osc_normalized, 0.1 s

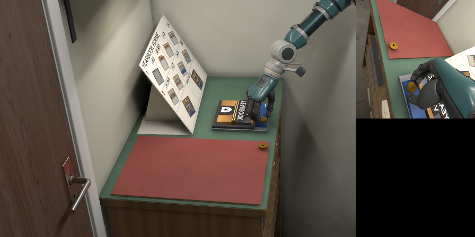R 381 -338 44, -1 -2 -100, 80 60 -2, 28, tips 14 25 124, 24 68 125, 6 69 125, -10 41 65, -21 39 59. Base. Camera 476 1348 1096, 9 -85 -52, -99 -6 -9

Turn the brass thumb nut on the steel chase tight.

[0.002, 0.000, -0.003, 0.000, -0.003, 0.114, 0.41, 0.000, 0.000, 0.000, 0.000, 0.000, 0.000, 0.000, 0.000, 0.000, 0.000, 0.000, 0.000, 0.000, 0.000, 0.000, 0.000, 0.000, 0.000]
